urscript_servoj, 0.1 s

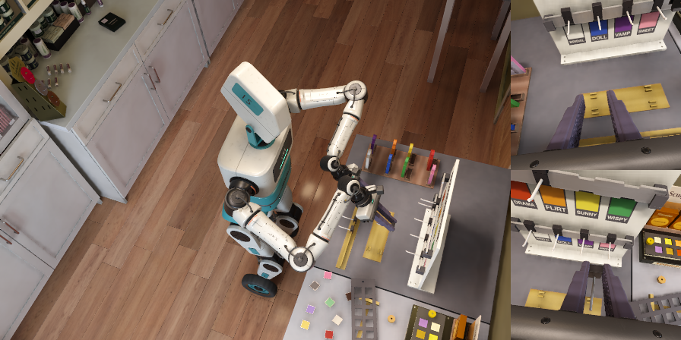R joints 77 25 -63 104 43 -99 64, 591 -98 271, 65 -1 -76, -2 -100 0, 21. L joints 101 19 -111 121 47 -81 110, 495 41 170, 69 -1 -73, -2 -100 0, 36. Torso joints 384. Base. Camera 590 -928 1897, -29 47 -83, 93 35 -13
servoj([1.3354, 0.4376, -1.0922, 1.8221, 0.7554, -1.7328, 1.1199]) # right
rq_move(212) # right
servoj([1.7688, 0.3343, -1.9334, 2.1086, 0.8250, -1.4185, 1.9130]) # left
rq_move(183) # left
set_torso([0.384])
set_base([0.000, 0.000, 0.0000])

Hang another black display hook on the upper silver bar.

servoj([1.4243, 0.3582, -1.0737, 1.6427, 0.7802, -1.7088, 1.0358]) # right
rq_move(224) # right
servoj([1.6817, 0.2486, -1.9818, 2.1264, 0.7485, -1.4699, 2.0347]) # left
set_base([0.000, 0.000, 0.0001])
